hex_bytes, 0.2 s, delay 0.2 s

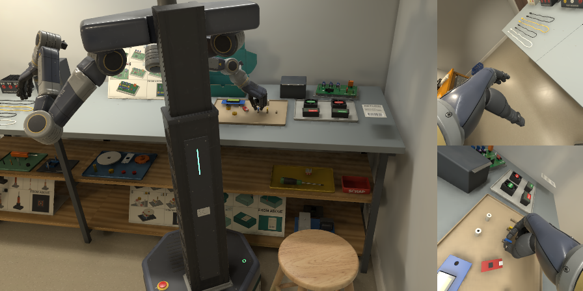R 133 719 1570, 3 99 13, 98 0 -20, 0, tips 15 36 123, 16 59 125, 6 43 74, -10 40 65, -21 39 59. L -694 518 1343, 0 100 0, 96 0 -28, 96, tips 15 12 123, 21 -106 124, 4 -106 125, -13 -107 122, -28 -104 102. Base. Camera 1545, -3 50 87, 100 6 0

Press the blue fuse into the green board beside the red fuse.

7F880A7FF800800800FFF8018548067FF7E27FC800800800800800800800800800800800800800800800000800800800800800800800800800800800800800800800800800800
